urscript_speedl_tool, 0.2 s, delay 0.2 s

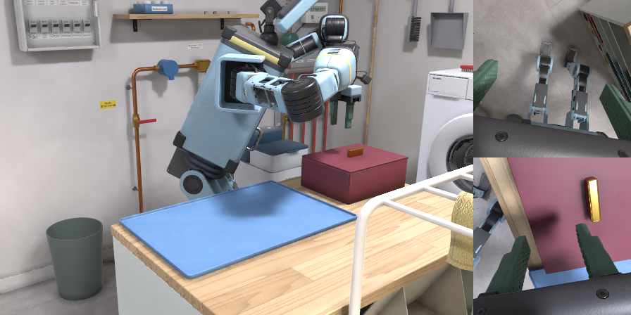R 328 336 1513, 0 100 0, 57 0 -82, 50. L 368 264 1900, 0 100 0, -15 0 -99, 110. Base. Camera 535, 0 29 96, 100 0 0

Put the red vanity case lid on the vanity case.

halt
